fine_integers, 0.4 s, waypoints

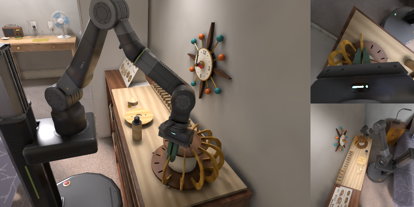R 423 -395 146, -16 -12 -98, -62 78 0, 5. Base. Camera 196 -855 655, 28 82 -49, 95 -31 4
42324,-39512,14604,9669,-27857,982,451,0,0,0

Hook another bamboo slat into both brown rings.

42328,-39514,14600,9666,-27856,990,1950,-6,9,0
